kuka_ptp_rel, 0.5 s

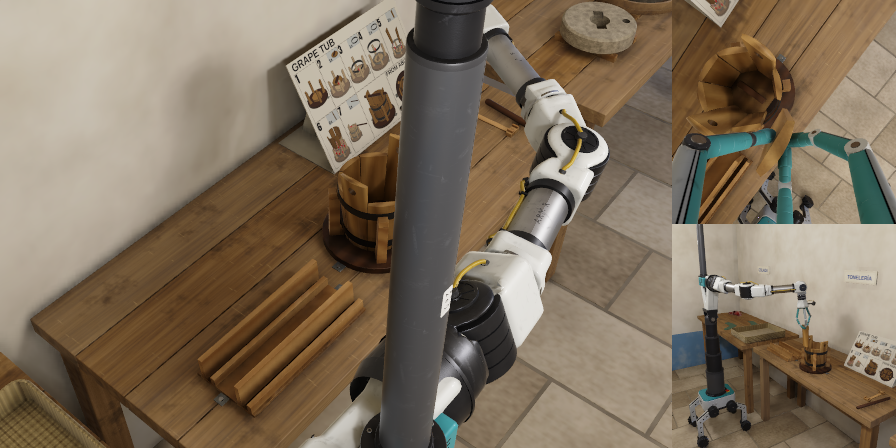R joints 64 84 -57 57 -99 88 -35, 445 -757 334, 10 -9 -99, -99 -12 -9, 7, tips 0 -16 199, 5 4 198, -6 5 197. Torso joints 524. Base. Camera -272 390 1459, 45 -54 -71, -77 -64 0

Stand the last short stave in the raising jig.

PTP_REL {A1 -3.04, A2 -2.02, A3 -0.80, A4 -2.88, A5 2.62, A6 -5.66, A7 4.71}
GRIP(7.9)
